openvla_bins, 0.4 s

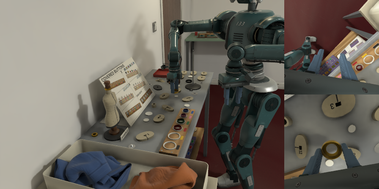R 201 -30 1462, 7 91 41, 52 -38 76, 47. L 373 27 980, 9 91 40, -99 12 -6, 38. Base. Camera 661, -8 -91 -40

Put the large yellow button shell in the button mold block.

154 153 67 127 122 125 85 128 128 128 128 128 128 87 128 128 128
